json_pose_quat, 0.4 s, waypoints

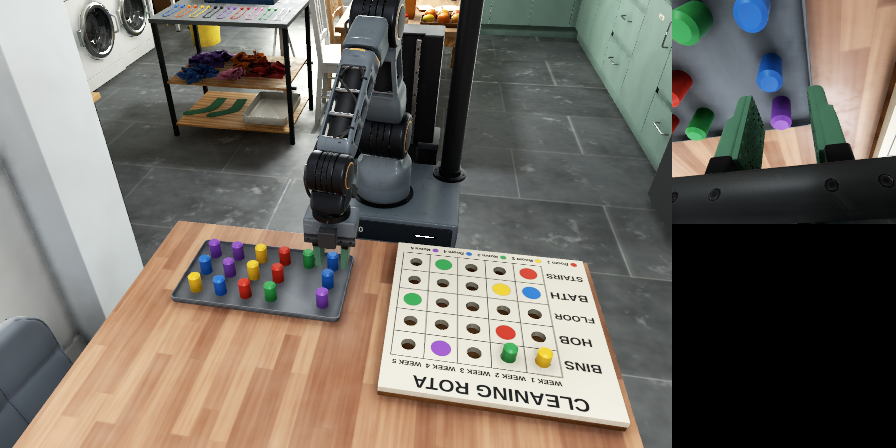R 456 -46 1017, 0 0 -100, -3 100 0, 38. Base. Camera 1215 131 1665, -79 -18 -59, -21 98 -1
{"arm": {"position": [0.456, -0.046, 1.017], "rotation": [0.002, -0.015, 1.000, 0.002], "gripper": 0.038}, "base": [0.000, 0.000, 0.000]}

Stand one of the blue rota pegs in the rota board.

{"arm": {"position": [0.451, -0.060, 1.003], "rotation": [0.001, -0.015, 1.000, -0.001]}}
